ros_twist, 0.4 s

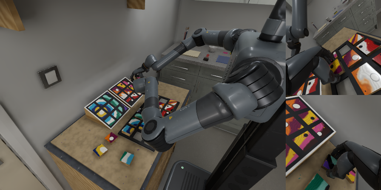R 691 -232 39, 0 0 -100, 98 18 0, 48, tips 17 15 124, 27 81 125, 6 78 125, -13 40 67. L 483 -59 50, 1 -11 -99, 0 99 -11, 45, tips 16 -16 123, 26 -78 125, 6 -78 125, -14 -43 57. Base. Camera 186 631 645, 37 -71 -60, -88 -48 3

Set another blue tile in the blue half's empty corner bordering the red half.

right_twist: {linear: {x: 0.000, y: 0.000, z: -0.010}, angular: {x: 0.00, y: 0.00, z: 0.00}}
right_gripper: {position: 0.033}
right_thumb: {thumb_x: 0.001, thumb_y: 0.008, thumb_z: -0.001}
right_index: {index_x: 0.000, index_y: -0.006, index_z: 0.000}
right_middle: {middle_x: 0.000, middle_y: -0.003, middle_z: -0.002}
right_ring: {ring_x: 0.000, ring_y: 0.001, ring_z: -0.003}
left_twist: {linear: {x: 0.001, y: 0.002, z: -0.009}, angular: {x: 0.00, y: 0.00, z: 0.00}}
left_gripper: {position: 0.031}
left_thumb: {thumb_x: 0.000, thumb_y: 0.000, thumb_z: 0.000}
left_index: {index_x: 0.000, index_y: 0.000, index_z: 0.000}
left_middle: {middle_x: 0.000, middle_y: 0.000, middle_z: 0.000}
left_ring: {ring_x: 0.000, ring_y: 0.000, ring_z: 0.000}
cmd_vel: {linear: {x: 0.000, y: 0.000}, angular: {z: 0.000}}
